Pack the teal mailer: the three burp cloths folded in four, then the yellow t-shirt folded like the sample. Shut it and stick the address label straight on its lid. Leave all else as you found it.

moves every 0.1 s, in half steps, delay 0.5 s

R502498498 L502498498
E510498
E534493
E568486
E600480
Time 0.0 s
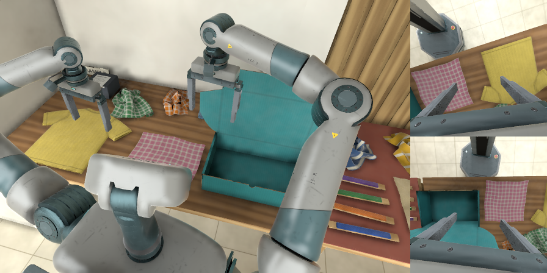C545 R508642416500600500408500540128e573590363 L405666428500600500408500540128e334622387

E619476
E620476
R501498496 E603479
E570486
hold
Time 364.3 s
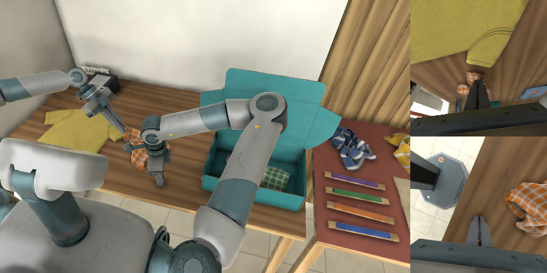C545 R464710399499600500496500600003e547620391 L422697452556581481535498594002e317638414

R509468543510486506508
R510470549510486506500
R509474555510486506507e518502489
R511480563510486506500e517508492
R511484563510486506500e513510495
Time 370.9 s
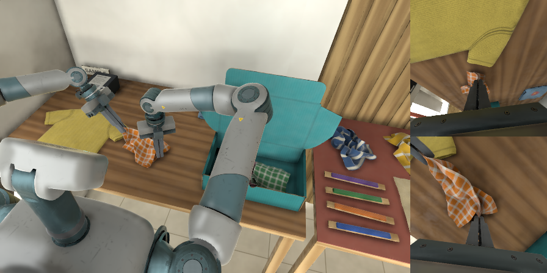C545 R460706429500600500594500533003e535615395 L422696451554583483534497594002e317636413

R516462490500468500500 L499476480503496514500
R518464487500468500500 L499476480503496514500
R521464487500466500500 L499476478504496516500
R521464487500466500500 L496476476504496516500
R521466487500466500500 L498474476504496516500
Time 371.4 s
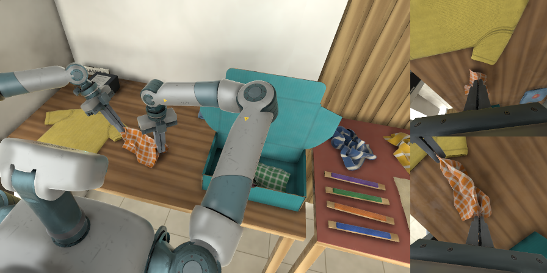C545 R463698428500600500588500548003e538612392 L422692448546588486531498595002e318631413

R523468486500468500500e521490485 L498476476503496514500e514464499
R521468485500468500500 L498476476503498514500
R521470485500468500500 L498476476503498514500
R519470485500466500500 L496476476503498514500
R517472486500466500500 L498478476503496514500
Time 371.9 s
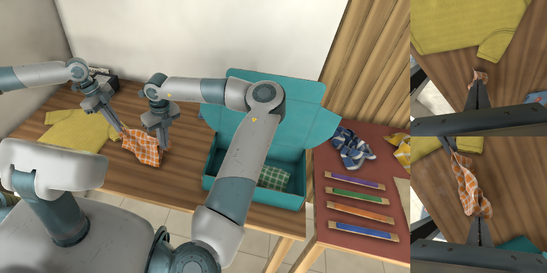C545 R467690426500600500573500568003e542610389 L421687444537592490528499596002e320624413

R515474486500466500500 L498480476503496512500
R515474484500468500500 L498480476501496512500
R514476482500468500500 L496480476501498512500
R512476483500468500500 L496482476501498512500
R514478482500468500500 L498482476503498512500
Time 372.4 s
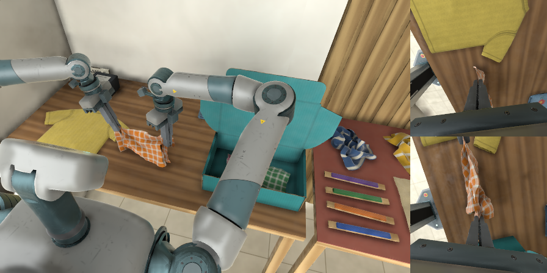C545 R470684423500600500555500584003e546608386 L421683439528596493527499596002e323617412

R512480483500470500500 L498484476503496512500
R509486487500478500500 L498488482
hold
hold
hold
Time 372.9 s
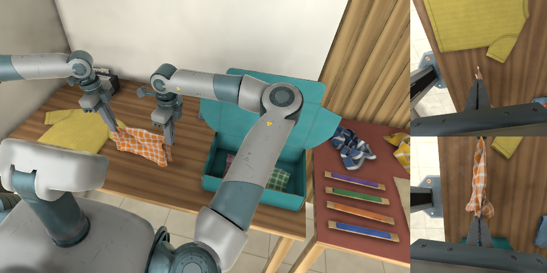C545 R473680420500600500533500594003e550608384 L420679435520598495525500597002e325612412

hold
hold
hold
hold
hold
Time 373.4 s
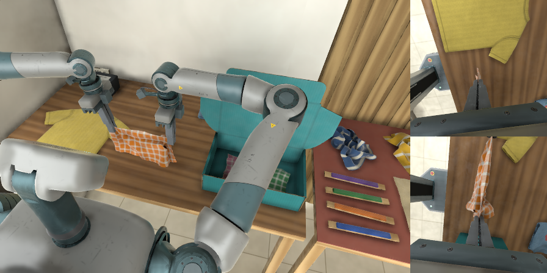C545 R474678419500600500524500597003e551608383 L419678433517598496523500597002e327610412

hold
hold
hold
hold
hold
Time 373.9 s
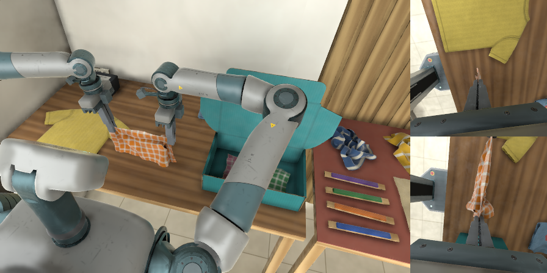C545 R474678419500600500524500597003e551608383 L419678433517598496523500597002e327610412

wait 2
R509498477 L511498477500500502500
R519498458 L519498458
R524498445e533492473 L525498444501500504500e522478505
R525498444 L525498444e524478504
R523498449 L523498449501502504500
